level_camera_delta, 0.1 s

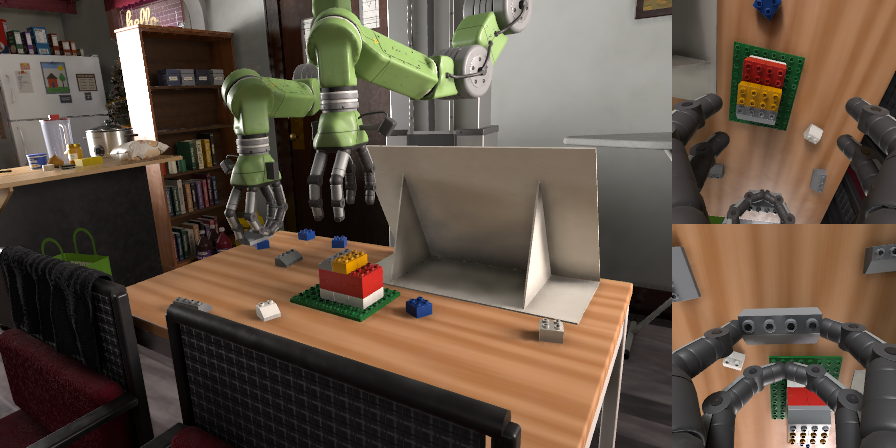R -157 238 886, 0 100 0, 59 0 81, 56, tips 19 -38 146, 18 34 146, -18 5 139, -18 -5 139. L 5 168 767, 0 100 0, -45 0 -89, 100, tips 18 58 147, 18 -58 146, -18 -57 147, -18 57 147. Base. Camera 358, -2 25 97, 100 6 0

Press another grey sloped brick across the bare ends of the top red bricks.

R500500500500500500485t500537487i500447475m500481488r500519488 L500500501500500500499t501500500i500500500m500500500r500500500 B501489556
